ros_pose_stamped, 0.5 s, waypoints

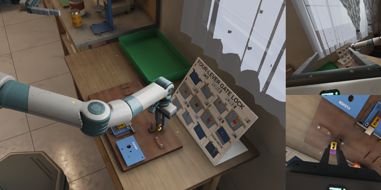R 614 -642 51, 1 0 -100, 2 100 0, 24. L 557 -102 512, 56 -83 -8, -83 -55 -12, 128. Base. Camera -51 -1135 1125, 51 47 -72, 67 -74 0
right_pose: {position: {x: 0.6144, y: -0.6422, z: 0.0508}, orientation: {x: 0.012, y: 1.000, z: 0.000, w: 0.005}}
right_gripper: {position: 0.0236}
left_pose: {position: {x: 0.5573, y: -0.1018, z: 0.5118}, orientation: {x: 0.626, y: -0.382, z: 0.618, w: 0.283}}
left_gripper: {position: 0.1280}
base: {forward: 0.0000, left: 0.0000, turn_left: 0.000}

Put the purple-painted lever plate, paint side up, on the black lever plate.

right_pose: {position: {x: 0.5900, y: -0.6142, z: 0.1329}, orientation: {x: -0.261, y: 0.965, z: 0.002, w: 0.002}}
right_gripper: {position: 0.0000}
left_pose: {position: {x: 0.5566, y: -0.1010, z: 0.5123}, orientation: {x: 0.625, y: -0.382, z: 0.619, w: 0.283}}
